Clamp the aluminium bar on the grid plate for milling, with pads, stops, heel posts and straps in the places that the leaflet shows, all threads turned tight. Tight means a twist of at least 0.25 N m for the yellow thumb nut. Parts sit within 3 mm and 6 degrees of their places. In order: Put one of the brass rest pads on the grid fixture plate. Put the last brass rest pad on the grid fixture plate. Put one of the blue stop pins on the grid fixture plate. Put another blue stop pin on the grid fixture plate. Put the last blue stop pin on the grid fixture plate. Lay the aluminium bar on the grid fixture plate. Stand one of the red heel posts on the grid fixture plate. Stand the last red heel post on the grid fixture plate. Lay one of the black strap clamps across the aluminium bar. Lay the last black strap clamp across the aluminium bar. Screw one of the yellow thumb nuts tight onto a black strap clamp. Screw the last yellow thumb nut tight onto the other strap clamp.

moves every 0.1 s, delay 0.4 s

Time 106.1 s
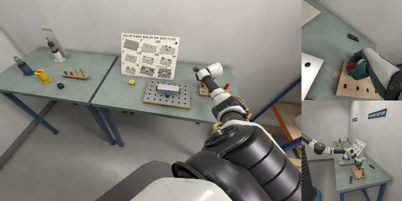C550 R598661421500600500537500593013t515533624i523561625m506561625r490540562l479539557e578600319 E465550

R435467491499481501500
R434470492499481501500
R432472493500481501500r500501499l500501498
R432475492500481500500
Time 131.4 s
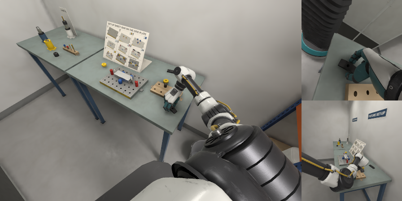C550 R538667375500600500421500439041t515519624i523575625m507575625r490540566l479539560e569608316 E465550

Rt501514495i499495497m499497497r500500497l500500498
Rt502523491i498491496m499493495
Rt503524491i498489496m499490496r500500497l501500497
R499496499500502500500t503523492i498486496m500488496r500500497
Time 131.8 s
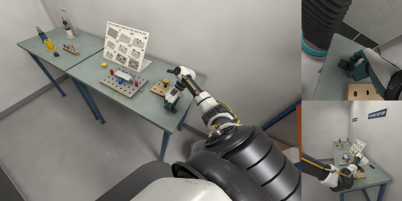C550 R538667375500600500421500439024t515526625i524566626m507566626r490540566l479539560e570608316 E465550

R499486501501508500500r500500497l501500498
R498474504501517499500r500500497l500500498
R497468509501526500500i499487496r500500497l500500498
R495469514500533500500
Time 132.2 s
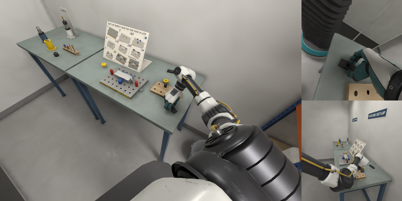C550 R538667375500600500421500439023t515529623i523566625m506567624r490540564l479540558e569608316 E465550

R493472520500536501500m499489496r500501497l500501498
R491474524500537501500
R490477526500537500500
R490479527500537500500r500501499l500501498
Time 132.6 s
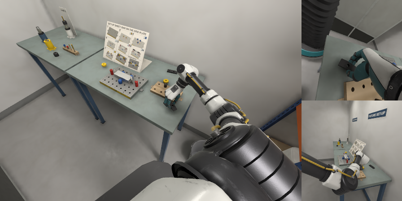C550 R537660377501600501410501457022t515529624i523566625m507566625r490540560l479540555e578604314 E465550

R489480528501537500500
R487481527501537500500
R485481526501537500500r499501499
R483480524501537500500
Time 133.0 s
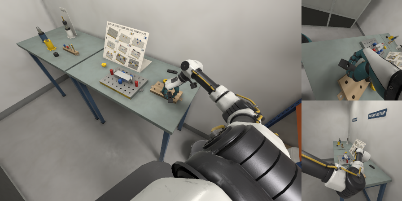C550 R534651386501600499400501505022t515529624i524566625m506566625r490540558l479541553e586598314 E465550

R480479517501538499500
R477479507501538499500r500501499
R479483491501537499500
R483487477501537499500
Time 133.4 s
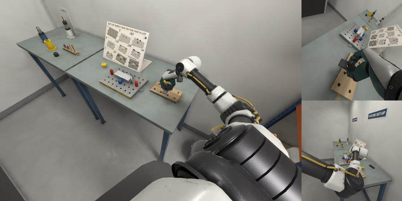C550 R530644397500600499415501553022t515529624i524566625m506566625r490541557l478541551e583601314 E465550

R488491467500538499500
R491494465500538499500
R493496464500538499500
R494496464500538499500
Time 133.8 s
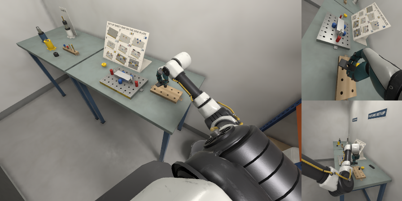C550 R522637400500600499451501587022t515529624i524566625m506566625r490542556l478542551e571611312 E465550

R495496464499537499500
R496497464499536499500
R496498468499529499500
R497498474499521499500
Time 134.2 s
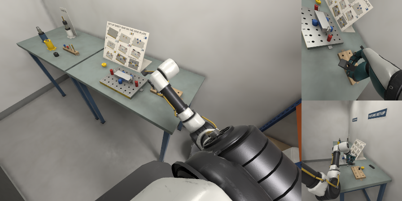C550 R518635388499600500501500600022t515529624i524566625m506566625r490543556l478542551e556623303 E465550

R498498484499512499500
hold
hold
hold
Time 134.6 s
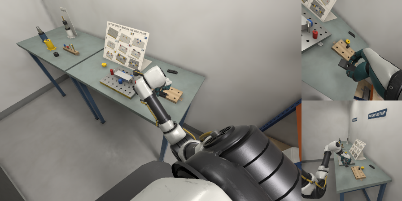C550 R517634375499600500546500589022t515529624i524566625m506566625r490543556l478542551e538630294 E465550

hold
B501500500
B507501500
B514502500
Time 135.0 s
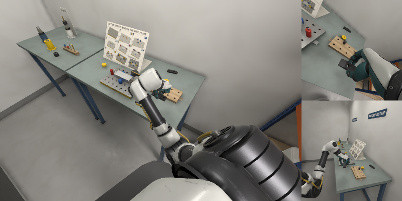C550 R517634372500600500556501583022t515529624i524566625m506566625r490543556l478542551e533630292 E465550

B522503500
B529504500
B537506500
B542507500
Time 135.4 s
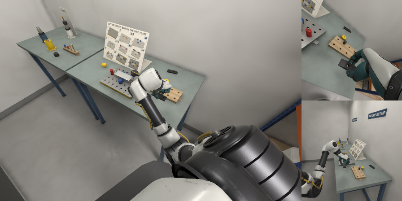C550 R516634372500600500555501583022t515529624i524566625m506566625r490543556l478542551e532630293 E465550

B545507500
B548508500
B550508500
B551508500
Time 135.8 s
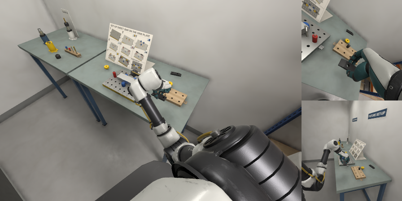C550 R516634372500600499555501583022t515529624i524566625m506566625r490543556l478542551e532630293 E465550

B550507500
B547507500
B544507500
B540507500
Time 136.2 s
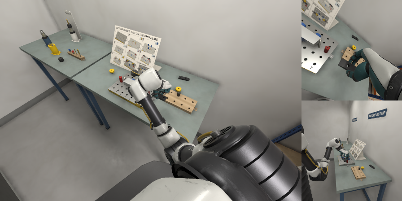C550 R517634371500600499555501583022t515529624i524566625m506566625r490543556l478542551e533630292 E465550

B534505500
B529504500
B521503500
B514503500
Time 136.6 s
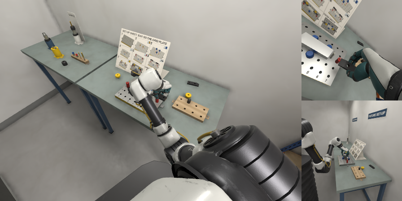C550 R517634371500600499555501583022t515529624i524566625m506566625r490543556l478542551e533630291 E465550

hold
hold
hold
hold
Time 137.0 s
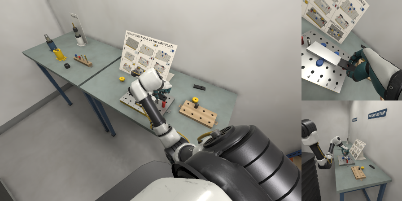C550 R517634371500600499555501583022t515529624i524566625m506566625r490543556l478542551e534630291 E465550

hold
hold
hold
hold
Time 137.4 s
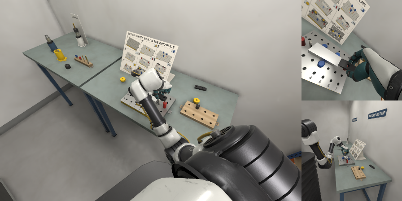C550 R517634371500600499555501583022t515529624i524566625m506566625r490543556l478542551e533630292 E465550

hold
R504503505
R507509512
R509511515501499500500
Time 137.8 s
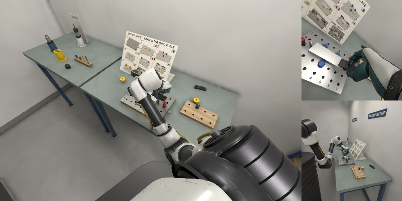C550 R517634371500600499555501583022t515529624i524566625m506566625r490543556l478542551e533630292 E465550

R508510513
R505507507
R501505501
R499503498
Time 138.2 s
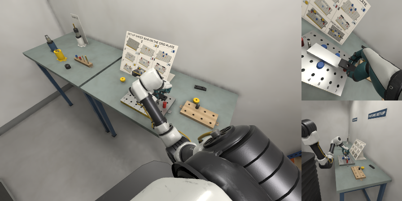C550 R518636374500600499555501583022t515529624i524566625m506566625r490543556l478542551e536630293 E465550

hold
R499499499
hold
hold
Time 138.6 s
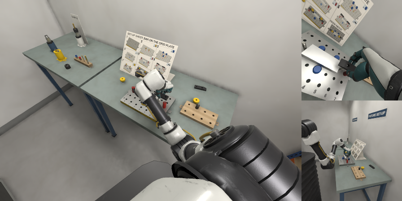C550 R520640378500600500555500584022t515529624i524566625m506566625r490543556l478542551e540630294 E465550

hold
R499498499
R499501499500500499500
R499503499
R499504499
R500504499
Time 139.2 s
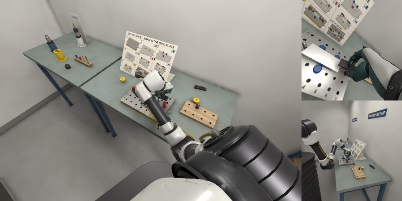C550 R520641377500600500555500584022t515529624i524566625m506566625r490543556l478542551e540630293 E465550

R500504499
R500504499
R499503499
R499503499
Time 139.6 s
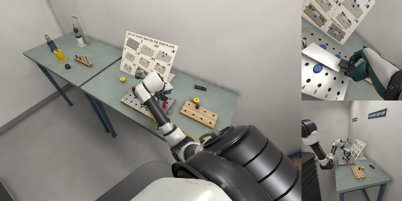C550 R520643378500600500555500584022t515529624i524566625m506566625r490543556l478542551e539630293 E465550

R499503499
R500504498
R500504498
R500504499
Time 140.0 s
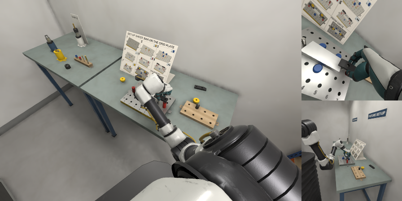C550 R520645378500600500555500584022t515529624i524566625m506566625r490543556l478542551e540630292 E465550

R499504499
R499504499
R499504499
hold
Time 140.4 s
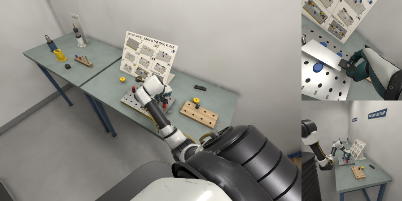C550 R520648378500600500555500584022t515529624i524566625m506566625r490543556l478542551e540631291 E465550

R500500499
hold
hold
Rt501517495i498490497m500491496
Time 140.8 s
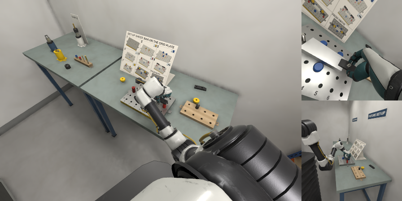C550 R520650378501600500555500584022t515529624i524566625m506566625r490543556l478542551e540631290 E465550

R499498499t500506499i499497499m500497499
Rt500499500i500501500m500501500
R500496499t500497500i501503500m500503500
R501485500t500495500i501505500m500505500
R506473503500499500500t500492500i500508500m500508500r500500503l500500503
R521470512500497500500t500494500i500506500m500505500r500499504l500499503
R537478520500496500500r500498507l501498506
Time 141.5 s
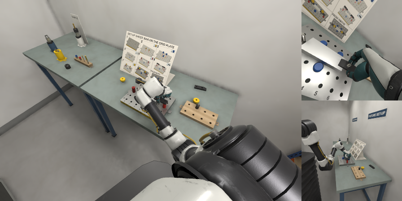C550 R520650378501600500555500584025t515527624i524567625m507567625r490543556l478542551e540631290 E465550

R549488526500496500500r500499504
R553496528500496500500r500500504l500500503
R553502529500496500500r500500502l500500502
R552506529500495500500r500500502l500500502
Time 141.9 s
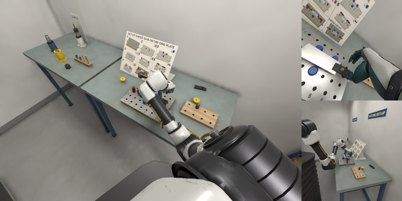C550 R526641381501600500553500585040t515520624i524575625m507574625r490542559l478541554e545629295 E465550

R551509529501495500500r500500502
R551511528501495501500r500500502
R550512528501496501500r500499501
R552513529501496500500
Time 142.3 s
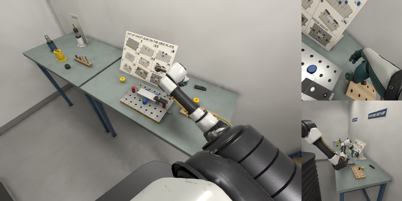C550 R546641392500600499548500588040t515519624i524575625m507574625r490541564l478540558e571617303 E465550

R551515529501496500500
R550517528500495500500
R548517527501495500500
R545517525501496499500
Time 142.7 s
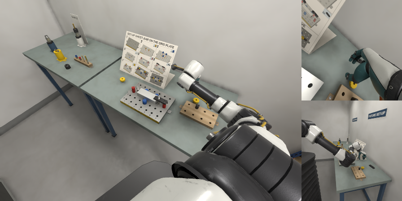C550 R566646404500600500542501591041t515519624i524575625m507574625r490540566l478540559e589602307 E465550

R535515519501497499500
R523513513
R512510506
R503508501
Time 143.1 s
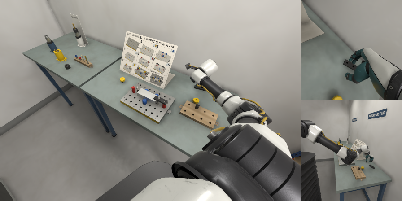C550 R586653416499600499536501593041t515519624i524575625m507574625r490540566l478540559e589598311 E465550

R499504498
R498501498
hold
hold
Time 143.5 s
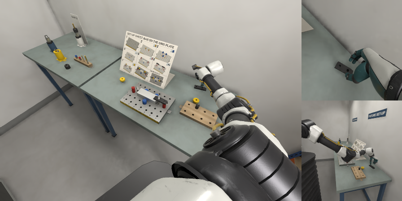C550 R595658421499600500534501594041t515519624i524575625m507574625r490540566l478540559e581599316 E465550

hold
hold
R499498498
hold
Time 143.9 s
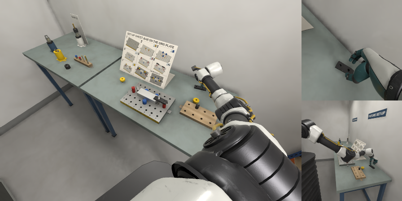C550 R595659421500600500534500594041t515519624i524575625m507574625r490540566l478540559e580600317 E465550

R499498497
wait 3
R499507498500499500500
R499516498
R499520497500499500500
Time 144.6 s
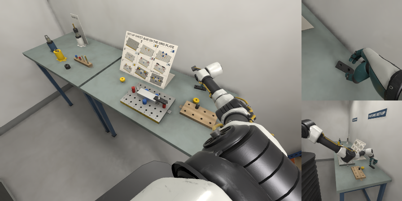C550 R595659420500600500534500594041t515519624i524575625m507574625r490540566l478540559e580600316 E465550

R499515498
R499508498
hold
hold
R499498498
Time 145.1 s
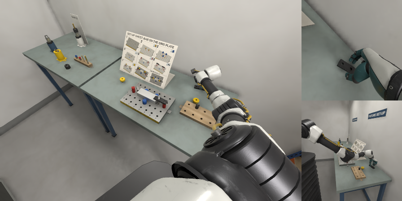C550 R595664420499600500533500594041t515519624i524575625m507574625r490540566l478540559e577602317 E465550

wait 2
Rt500511500i500489500m500489500
hold
Rt500511500i500488500m500489500
Rt500503500i499498500m500502500
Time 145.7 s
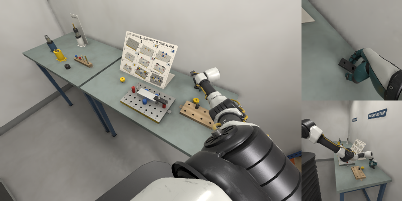C550 R595667420500600500533500594041t515519624i524575625m507574625r490540566l478540559e575602318 E465550

Rt501508498i499496499m499497499r500500499
Rt502518494i498492497m499492496r500500497l500500498
Rt502525491i498488496m499487495l501500497
Rt502523492r500500497
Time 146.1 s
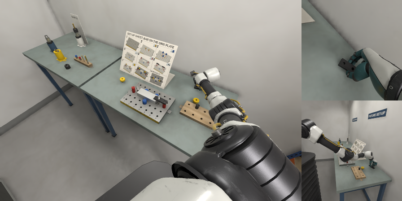C550 R595667420500600500533500594025t515526625i524566626m507566626r490540566l478540559e575602318 E465550

R495492497t502524492i498486496m499487495r500500497l501501498
R487483496500501499500l501500498
R473475494500502499500r500500497l500500498
R456473492500503500500
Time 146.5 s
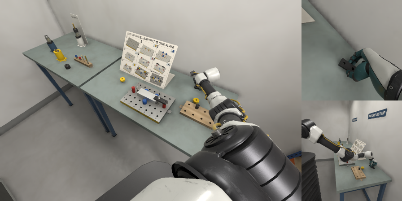C550 R595667420500600500533500594023t515528624i523566625m506566625r490540563l479540557e575602318 E465550

R441475490500503500500i499487496r500501497l500500498
R434477489500504500500
R432479489500504500500m500488496r500501498l500501498
R430479489500504501500
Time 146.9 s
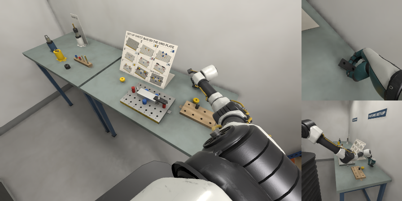C550 R588662419501600500535500594022t515528624i523565625m505565625r490540560l479540555e578603315 E465550

R430481489500504501500
R430481489499504500500m500488495r499501499l500501499
R430482489499504500500
R431482489500504500500
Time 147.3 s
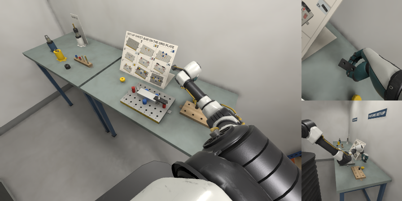C550 R563653415501600501540499592022t515528624i524565625m506565625r490541558l479540552e574609312 E465550

R430484488500504500500t502525491r500502499
R431484488500504500500
R431485488500504500500
R431485488500504500500
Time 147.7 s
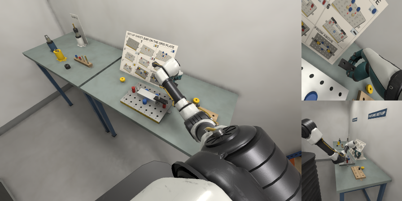C550 R536647411500600500545500589022t515528624i524565625m506565625r490542557l478542551e553617313 E465550

R435487489500503500500
R440489490500503500500
R451493491500503500500
R462496492
